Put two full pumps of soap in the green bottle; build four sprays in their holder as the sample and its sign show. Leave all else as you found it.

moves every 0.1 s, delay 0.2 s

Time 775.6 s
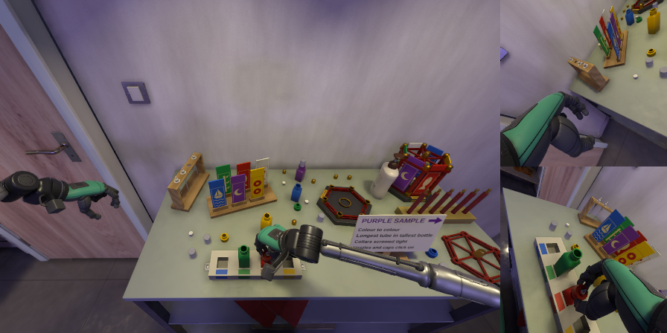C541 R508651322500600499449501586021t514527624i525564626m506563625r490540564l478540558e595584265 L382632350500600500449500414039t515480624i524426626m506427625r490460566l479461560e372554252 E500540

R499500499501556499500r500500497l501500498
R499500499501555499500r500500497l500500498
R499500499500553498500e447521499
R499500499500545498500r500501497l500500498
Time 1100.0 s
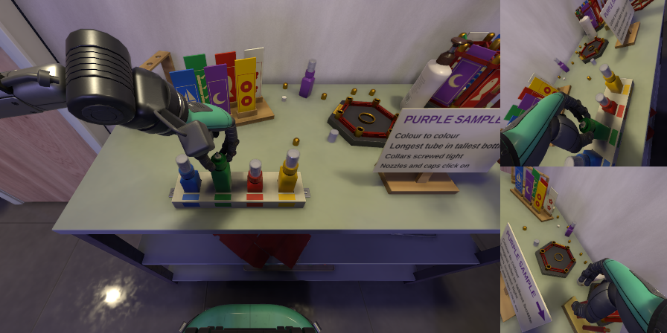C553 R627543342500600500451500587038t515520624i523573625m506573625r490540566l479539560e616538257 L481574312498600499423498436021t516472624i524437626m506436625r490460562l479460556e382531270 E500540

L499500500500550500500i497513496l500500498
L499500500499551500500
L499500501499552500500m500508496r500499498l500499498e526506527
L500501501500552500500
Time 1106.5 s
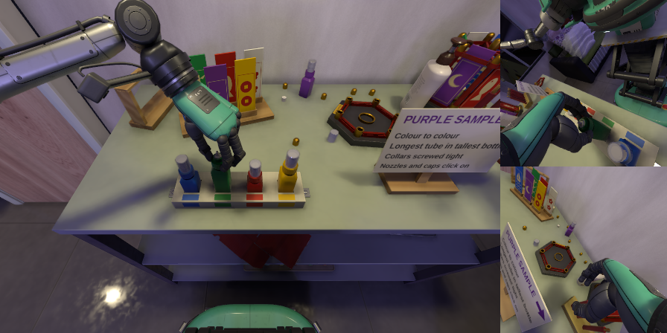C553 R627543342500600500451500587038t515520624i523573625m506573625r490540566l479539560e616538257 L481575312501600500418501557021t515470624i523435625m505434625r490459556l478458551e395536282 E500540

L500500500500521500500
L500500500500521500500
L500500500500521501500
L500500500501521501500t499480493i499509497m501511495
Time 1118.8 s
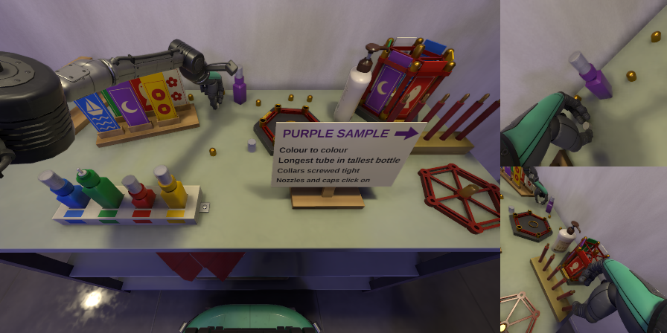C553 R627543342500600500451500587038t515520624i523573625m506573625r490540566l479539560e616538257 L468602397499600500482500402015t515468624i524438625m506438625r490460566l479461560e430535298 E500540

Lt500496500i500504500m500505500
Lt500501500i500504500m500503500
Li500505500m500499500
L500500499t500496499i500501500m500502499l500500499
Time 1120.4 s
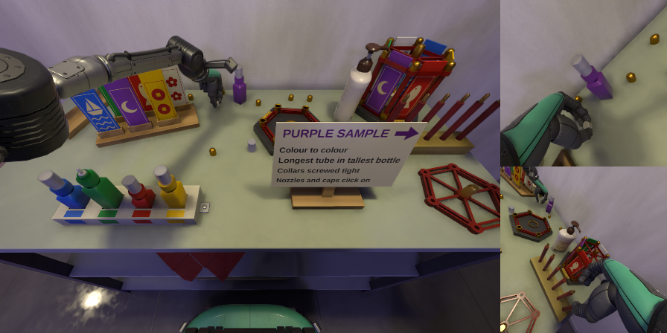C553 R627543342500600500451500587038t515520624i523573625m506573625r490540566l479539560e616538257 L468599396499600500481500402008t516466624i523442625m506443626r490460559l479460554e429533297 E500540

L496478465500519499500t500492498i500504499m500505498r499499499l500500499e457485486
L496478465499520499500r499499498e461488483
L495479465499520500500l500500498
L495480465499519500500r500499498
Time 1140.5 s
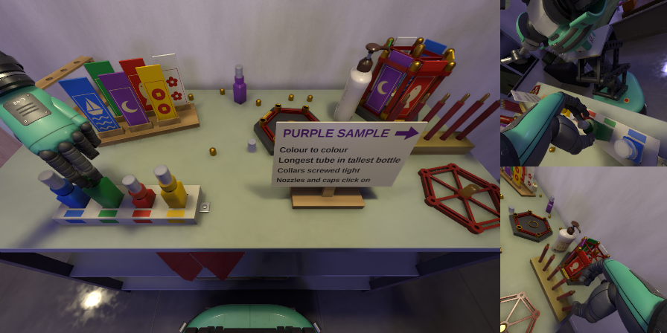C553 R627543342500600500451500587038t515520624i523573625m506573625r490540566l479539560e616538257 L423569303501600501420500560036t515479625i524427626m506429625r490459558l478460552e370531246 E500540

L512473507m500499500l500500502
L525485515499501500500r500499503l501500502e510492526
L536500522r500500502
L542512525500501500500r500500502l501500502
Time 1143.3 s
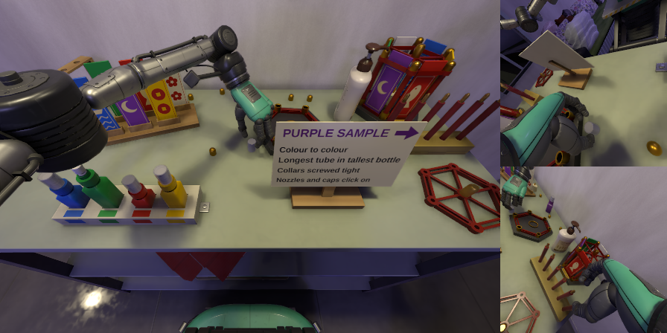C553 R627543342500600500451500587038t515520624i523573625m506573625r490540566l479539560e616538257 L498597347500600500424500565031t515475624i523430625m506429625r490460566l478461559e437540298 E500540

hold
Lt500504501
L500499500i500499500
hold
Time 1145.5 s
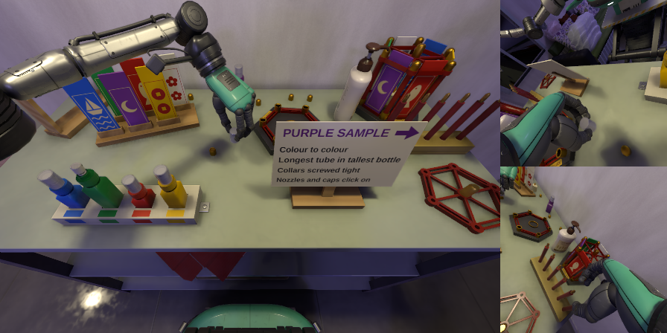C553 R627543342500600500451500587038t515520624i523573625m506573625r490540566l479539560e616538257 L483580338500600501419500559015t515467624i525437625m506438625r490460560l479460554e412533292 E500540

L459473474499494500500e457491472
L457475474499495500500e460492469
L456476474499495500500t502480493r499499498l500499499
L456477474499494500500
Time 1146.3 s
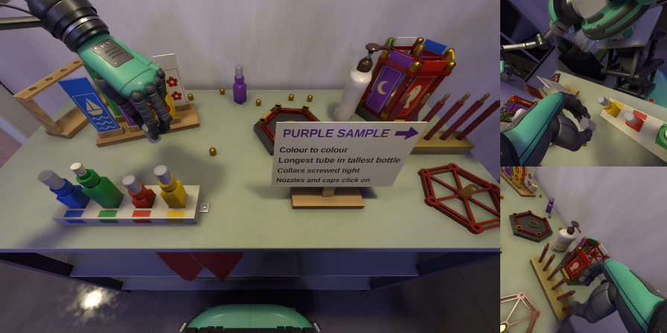C553 R627543342500600500451500587038t515520624i523573625m506573625r490540566l479539560e616538257 L446559317501600501410500544015t515467624i524437625m507438625r490458556l478458551e379528265 E500540

L454489473500494500500
L456493474500495500500
L468501480499496501500
L481509489
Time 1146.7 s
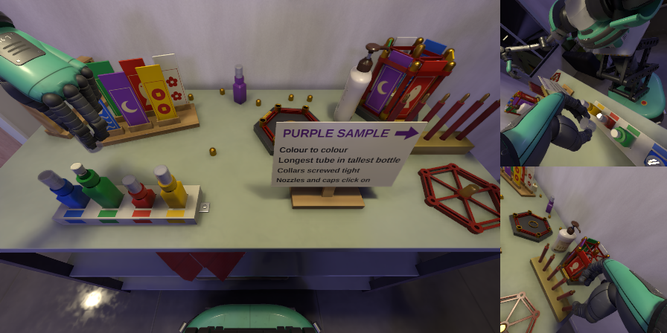C553 R627543342500600500451500587038t515520624i523573625m506573625r490540566l479539560e616538257 L427555306501600501407501537015t515467624i524437625m507438625r490457556l478459551e370529246 E500540

L492509496t503484495i498511497m499507497
Lt502487496i498509497m499505498
hold
hold
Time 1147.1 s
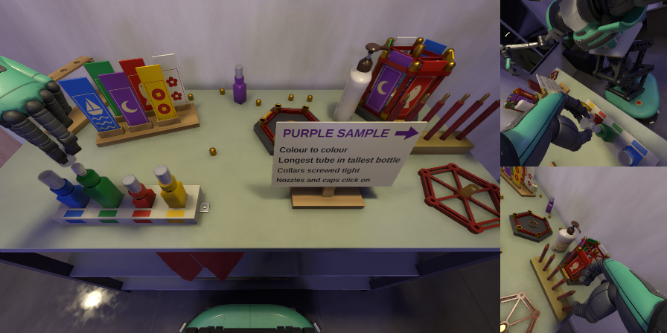C553 R627543342500600500451500587038t515520624i523573625m506573625r490540566l479539560e616538257 L422557303500600500406500535015t515468624i524436626m506438625r490457556l478459551e369529241 E500540

hold
L500502500
L500505501499500500500
L500506501
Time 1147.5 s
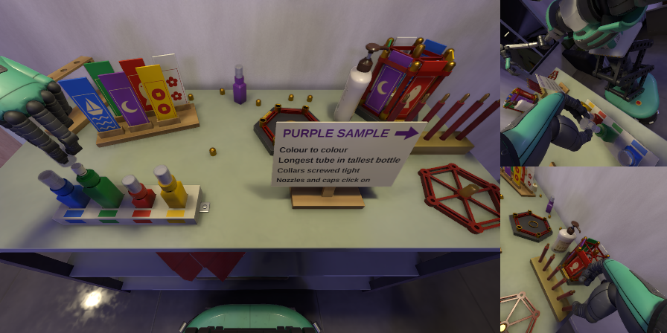C553 R627543342500600500451500587038t515520624i523573625m506573625r490540566l479539560e616538257 L422558303500600500406500535016t515468624i523436625m506438625r490457556l478459551e369529241 E500540

L500505500
L500505500
L500506500
L500506500
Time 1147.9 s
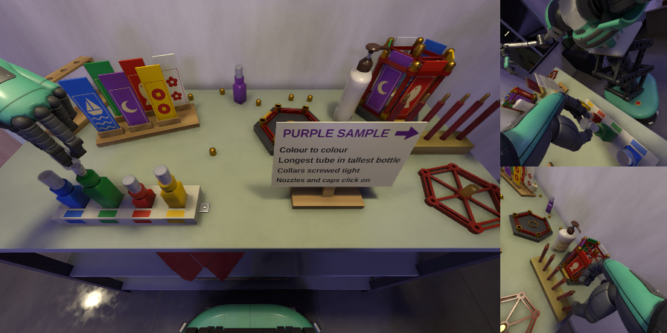C553 R627543342500600500451500587038t515520624i523573625m506573625r490540566l479539560e616538257 L422560303500600499406501535016t515468624i523436625m506438625r490457556l478459551e369530241 E500540

L500505500
L500505500
L500505499
L500505499
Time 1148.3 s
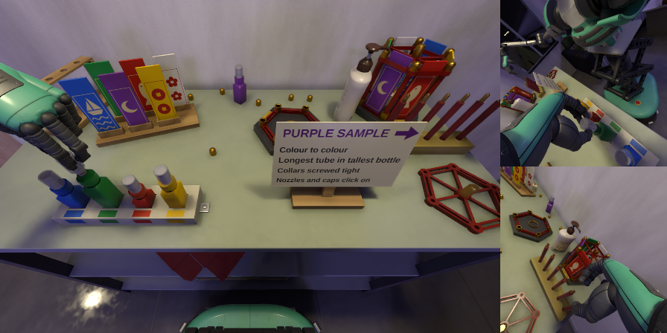C553 R627543342500600500451500587038t515520624i523573625m506573625r490540566l479539560e616538257 L422563303500600499406501535016t515468624i523436625m506438625r490457556l478459551e369530241 E500540

L500506500
L500506500
L500505500
L500505500
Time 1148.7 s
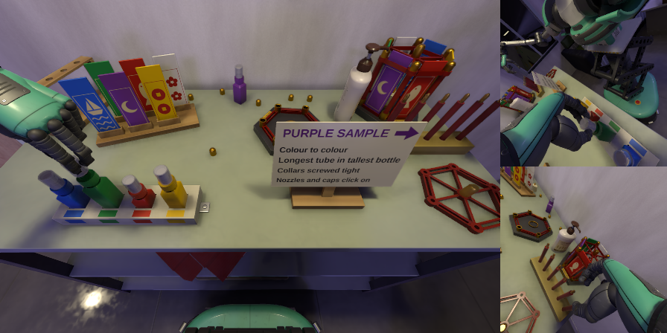C553 R627543342500600500451500587038t515520624i523573625m506573625r490540566l479539560e616538257 L422565303500600499406501535016t515468624i523436625m506438625r490457556l478459551e369531241 E500540

L500506500
L500506500
L500505499
L500499500t501484496i499510497m500506498
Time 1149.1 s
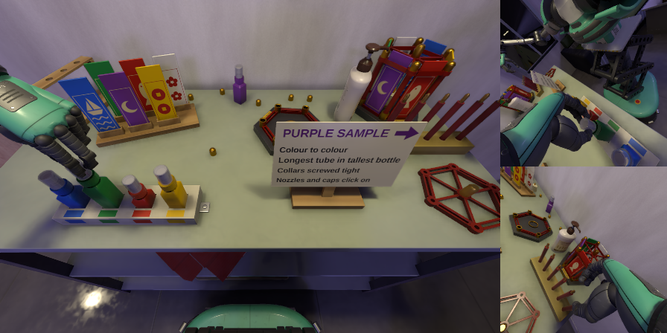C553 R627543342500600500451500587038t515520624i523573625m506573625r490540566l479539560e616538257 L422567303500600499406501535015t515468624i523437625m506438625r490457556l478459551e369531241 E500540

Lt501484495
hold
Lt502484495
L500500499
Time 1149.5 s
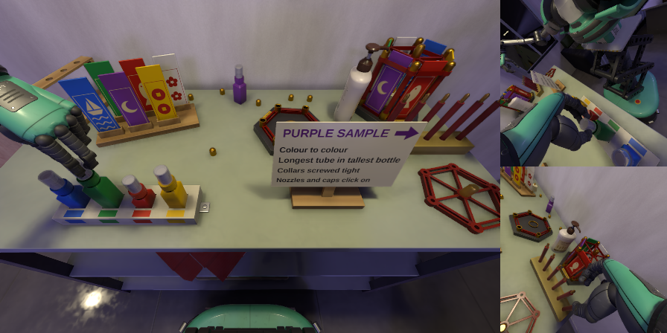C553 R627543342500600500451500587038t515520624i523573625m506573625r490540566l479539560e616538257 L422567303500600499406501535015t514468624i524437625m506438625r490457556l478459551e369531241 E500540

hold
Lt502486496i498508498m500505498
L499500500500501500500t501494499i499504499m500502499
L499500500500502500500t500501500i500499500m500499500
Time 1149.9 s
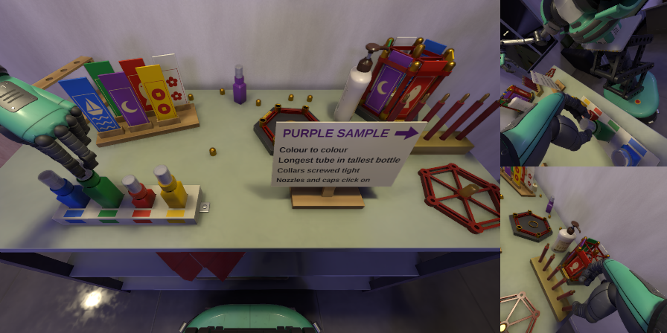C553 R627543342500600500451500587038t515520624i523573625m506573625r490540566l479539560e616538257 L422567303500600499406501535015t514468624i524437625m506438625r490457556l478459551e369531241 E500540

L500500500500503500500t500501500m500499500
L500500500500504500500t500501500i500498500m500498500
L500495500t500502500i500498500m500498500
L500489500t500505500i500495500m500495500
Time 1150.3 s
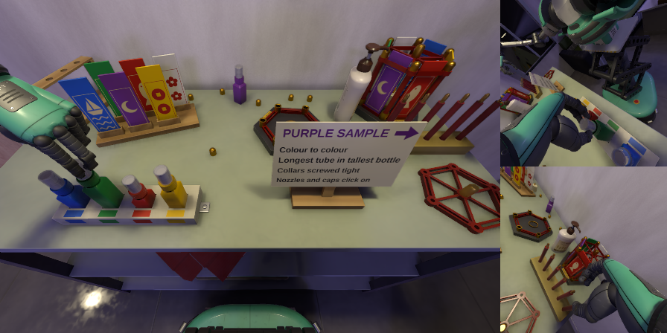C553 R627543342500600500451500587038t515520624i523573625m506573625r490540566l479539560e616538257 L422567303500600499408501539019t514470625i524435625m506437625r490457556l478459551e369531242 E500540

L500486499t501508500i500493500m500493500r500501502l500501501
L500486499t501506500i500495500r500502506l501502505
L500490500r500502504l500501504
Lr500502507l501501506
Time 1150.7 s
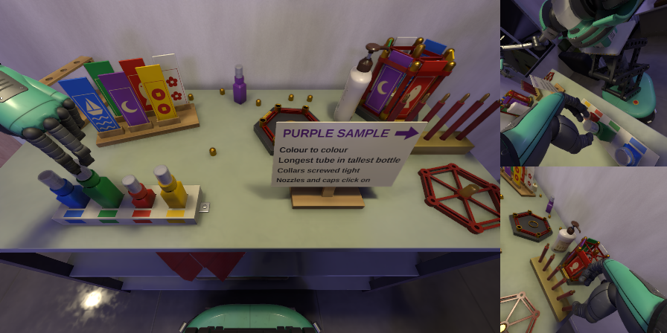C553 R627543342500600500451500587038t515520624i523573625m506573625r490540566l479539560e616538257 L422562303500600499408501540032t514477625i524429625m506430625r490458558l478460552e369530242 E500540

L500499500
Lm501500500r500501505l501501504
Lt501497500i500502500m501501500
Lt501494500i500505500m500504500
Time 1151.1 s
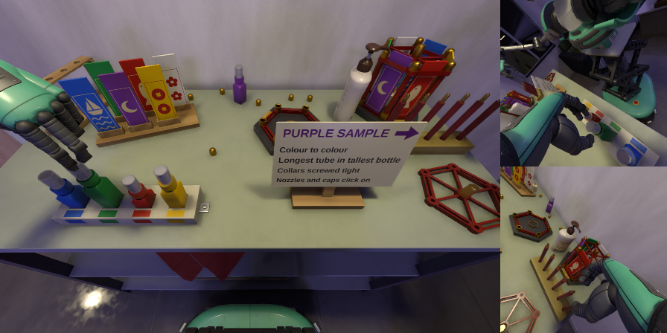C553 R627543342500600500451500587038t515520624i523573625m506573625r490540566l479539560e616538257 L422561303500600499408501540034t514478625i524429625m506429625r490460565l479461558e369530243 E500540

L500500500500498500500i500505500
L500500500500497500500t500495500i500505500m500504500
L500500500500497500500t500495500i500505500m500504500
L500500500500497500500i500505500m500504500
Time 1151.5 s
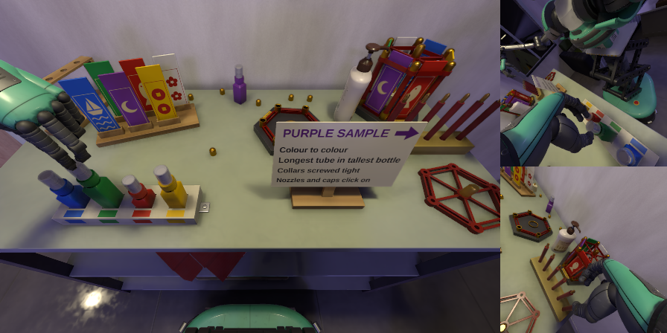C553 R627543342500600500451500587038t515520624i523573625m506573625r490540566l479539560e616538257 L422561303500600499407501537024t515472625i524434625m506433625r490460566l479461559e369530242 E500540

L500499500500497500500t500496500i500505500m500504500
L500499500500498499500t500495500i500506500m500504500
L500500500500498499500t500495500i500506500m500504500
L500500499500497500500t500495500i500506500m500505500
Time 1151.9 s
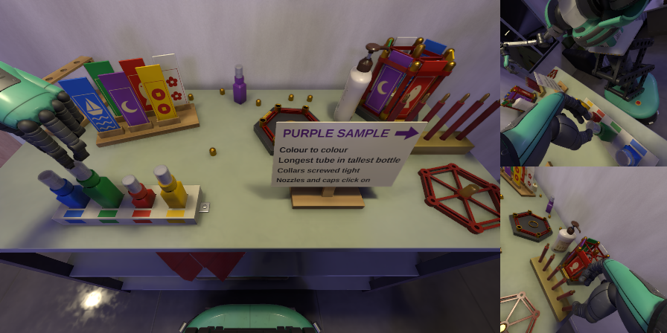C553 R627543342500600500451500587038t515520624i523573625m506573625r490540566l479539560e616538257 L422561303501600499406501534013t515467625i524440626m506438625r490460566l479461559e369530241 E500540

L500500499500497501500t500495500i500506500m500505500
L501501499501498502500t500495500i500506500m500505500
L503503499502499505500t499495500m500505500
L504504499502500505500m500505500
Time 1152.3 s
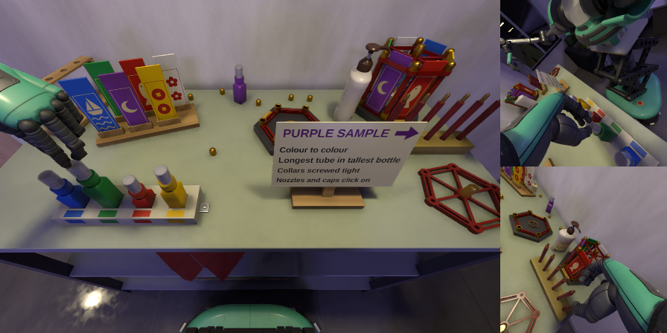C553 R627543342500600500451500587038t515520624i523573625m506573625r490540566l479539560e616538257 L422561303500600499405500530001t516461625i524447626m506444625r490460566l479461559e369530240 E500540

L503504499502500504500m500502500
L501506499t501494498i499503499m500501499
L500508500t501488496i498505498m500503498r500500498l500499498
L499510500t502483494i498506497m500505497r500500497l501500497
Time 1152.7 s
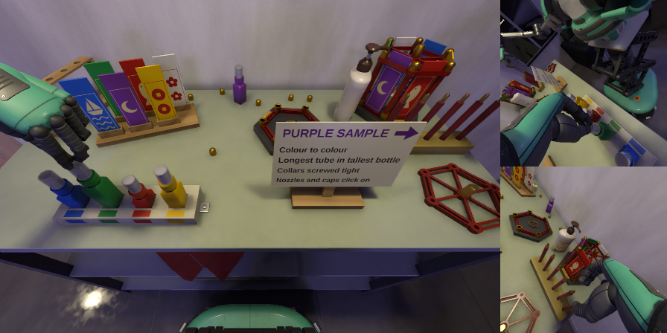C552 R627543342500600500451500587038t515520624i523573625m506573625r490540566l479539560e616538257 L423562303494600502405493530000t515460625i524450625m506447625r490460566l479461559e368530240 E500540

L499513501
L499515501r500500497l501500497
L499500501m499504498r500500497
hold
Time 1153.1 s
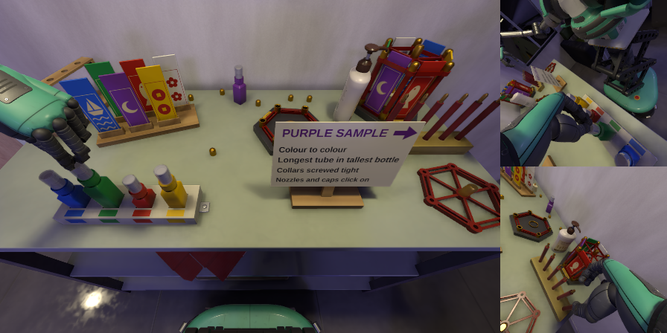C552 R627543342500600500451500587038t515520624i523573625m506573625r490540566l479539560e616538258 L423563303494600503405493530000t514457625i524451625m507449624r490460563l479461557e368530241 E500540

L499501502r500500497l500500498
Ll500500498
Lr500499497l500500498
Ll500499498
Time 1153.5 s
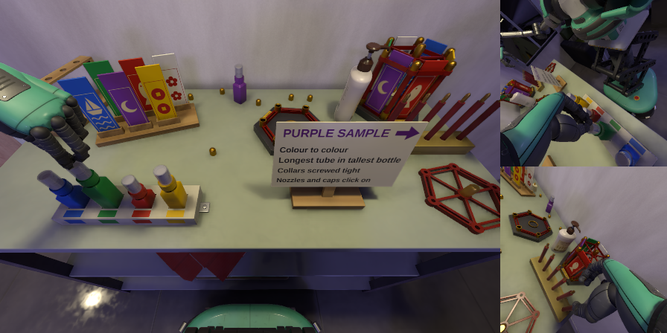C553 R627543342500600500451500587038t515520624i523573625m506573625r490540566l479539560e616538257 L424563303494600502405493530000t514456624i524451625m506448624r490460559l479461554e368530240 E500540

hold
L499494499t502491496i499503499m500502499l500499500
L499482497t501505500i501492501m501491501r500500503l500500502
L500469492t501522501i501479501m501479501r500501504l500501505
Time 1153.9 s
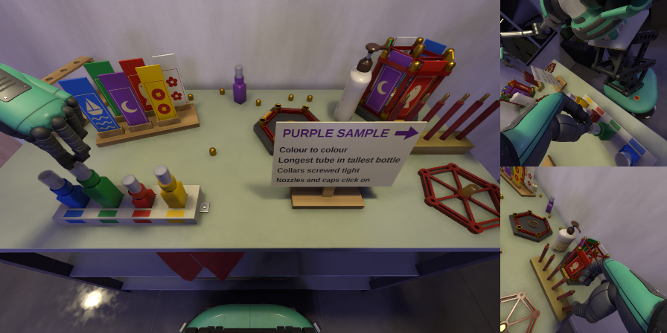C553 R627543342500600500451500587038t515520624i523573625m506573625r490540566l479539560e616538257 L423562302494600502405493530000t514455624i524450625m506448624r490459557l479460552e368530240 E500540

L500460485499500499500t501527501i500475501m500478501r500500508
L500456480499500498500i500480499m500483500
L500456478i499490499r499499503l500500502
L500462480499500499500r499500501
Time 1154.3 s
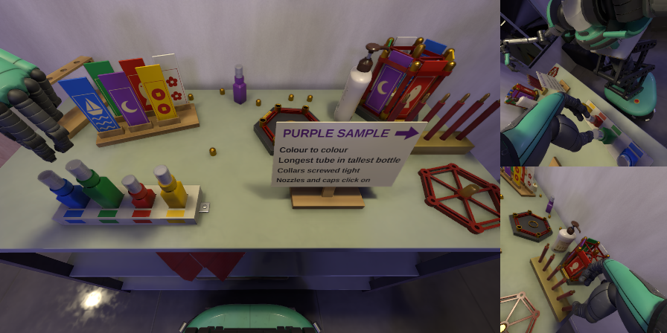C553 R627543342500600500451500587038t515520624i523573625m506573625r490540566l479539560e616538257 L423549298495600502405494530033t515476625i525429626m506428625r491460563l478461556e369529240 E500540

L500471485499500499500r500500501l500500502
L500482491
L500492496
R500500500 Ll501500501
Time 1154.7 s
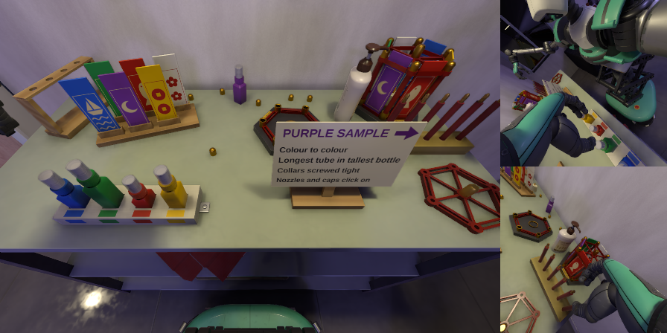C553 R627543342500600500451500587038t515520624i523573625m506573625r490540566l479539560e616538257 L423533290496600501405496530045t515483625i524423625m506423625r490460566l478461559e368527239 E500540

hold
hold
hold
hold
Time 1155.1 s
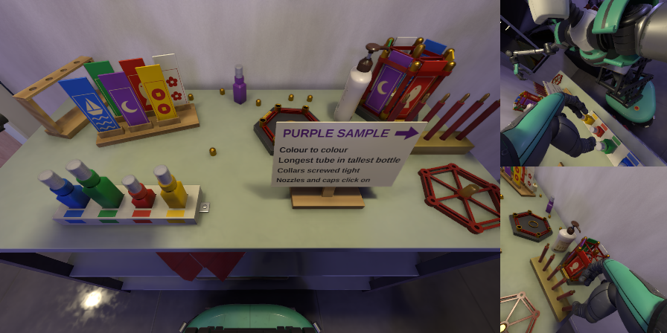C553 R627543342500600500451500587038t515520624i523573625m506573625r490540566l479539560e616538257 L423533290496600501405496530045t515483625i524423625m506423625r490460566l479461559e369527239 E500540

hold
hold
hold
hold
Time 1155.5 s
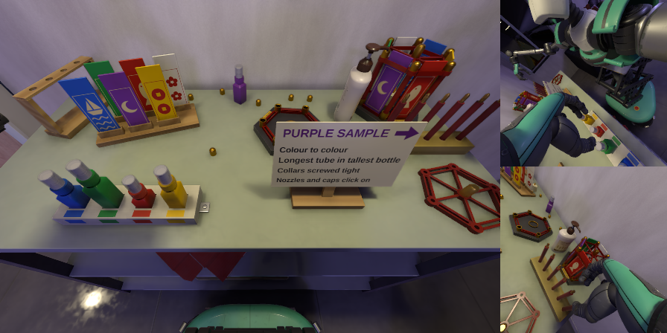C553 R627543342500600500451500587038t515520624i523573625m506573625r490540566l479539560e616538257 L423533290496600501405496530045t515483625i524423625m506423625r490460566l479461559e369527239 E500540

done
